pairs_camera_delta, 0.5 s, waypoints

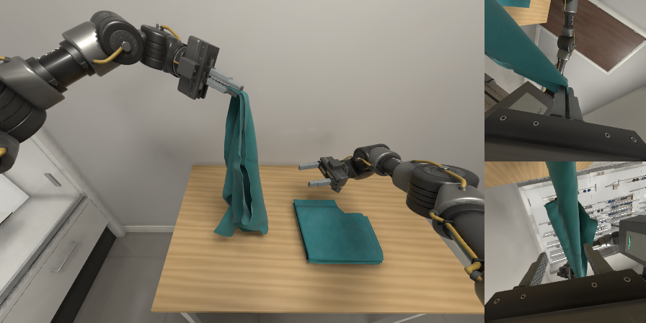R 227 48 669, -98 13 -14, 19 66 -72, 70. L -14 -148 393, 85 50 -17, 38 -80 -47, 4. Base. Head 0 42. Camera 778, 0 -74 -67

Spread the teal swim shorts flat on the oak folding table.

R: position x=-8 y=+15 z=-6 rotation rx=+0.3 ry=+3.4 rz=+7.8 | L: position x=+2 y=-10 z=+11 rotation rx=-0.2 ry=-9.6 rz=-8.9 grip=+1 | base forward=+0 left=+0 turn_left=+0.0 | head pan=-0.1 tilt=+0.2
